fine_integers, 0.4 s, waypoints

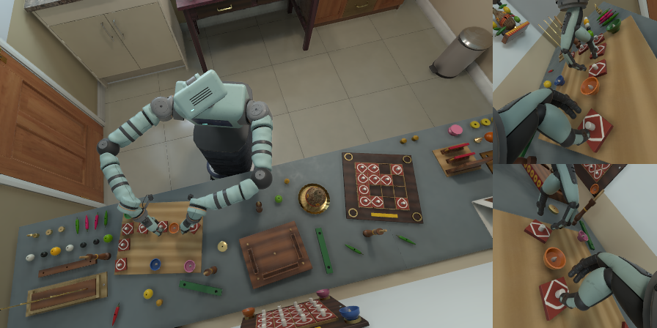R 663 -203 58, 0 1 -100, 76 65 1, 29, tips 13 19 104, 20 60 106, 5 60 105. L 642 -51 61, 0 0 -100, -76 64 0, 29, tips 12 -19 104, 20 -60 105, 5 -60 105. Base. Camera 709 301 1182, -34 -10 -94, -12 99 -7
66301,-20271,5828,13069,28564,93,2892,1264,1857,10442,2022,6022,10550,499,5995,10513,64173,-5088,6071,13231,-28457,-38,2915,1227,-1854,10404,1993,-6046,10524,500,-6011,10528,0,0,0

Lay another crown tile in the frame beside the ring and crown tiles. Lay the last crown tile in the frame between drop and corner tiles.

66214,-20923,5406,12825,28662,17,2912,1247,1835,10442,2004,6054,10545,496,5957,10511,64138,-5003,5329,13240,-28449,-10,2929,1217,-1865,10404,1986,-6088,10530,498,-6017,10524,-5,-7,-7
